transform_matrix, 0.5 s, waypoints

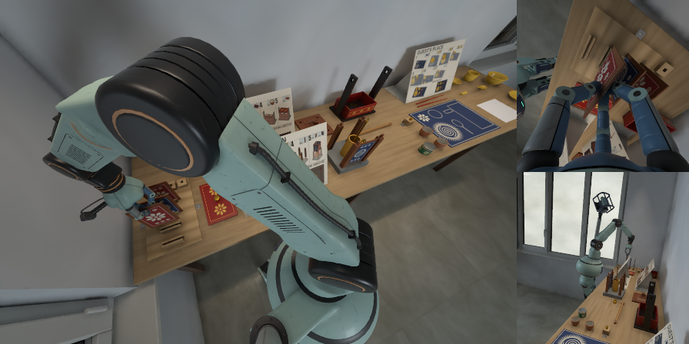R 393 369 1012, -6 1 -100, 98 -17 -6, 2, tips 0 -11 146, 6 5 145, -6 5 146. Base. Head -32 57. Camera 28 173 1550, 46 -29 -84, -53 -85 0
matrix: 0.172 0.983 -0.063 0.393 0.985 -0.172 0.008 0.369 -0.003 -0.064 -0.998 1.012; gripper: 0.002; thumb: 0.000 -0.011 0.146; index: 0.006 0.005 0.145; middle: -0.006 0.005 0.146
base: 0.000 0.000 0.000
head: -0.559 1.000

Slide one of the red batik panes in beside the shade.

matrix: 0.172 0.983 -0.060 0.394 0.985 -0.171 0.014 0.365 0.004 -0.061 -0.998 1.051; gripper: 0.000; thumb: 0.000 -0.001 0.142; index: 0.001 -0.003 0.140; middle: 0.000 -0.005 0.140
head: -0.557 0.999
